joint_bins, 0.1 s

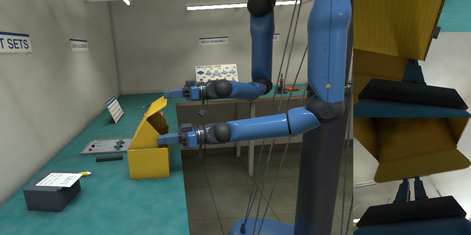R joints -43 -11 113 -75 -45 71, 509 -22 279, 100 0 -3, 0 100 0, 16. L joints -24 -12 90 -109 -28 114, 538 116 142, 100 3 -4, -3 100 -3, 2. Torso joints 753. Base. Camera 489 912 449, -1 -96 -28, -100 3 -6

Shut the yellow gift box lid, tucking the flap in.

127 127 121 122 128 138 44 128 128 128 128 128 128 0 128 128 128 128
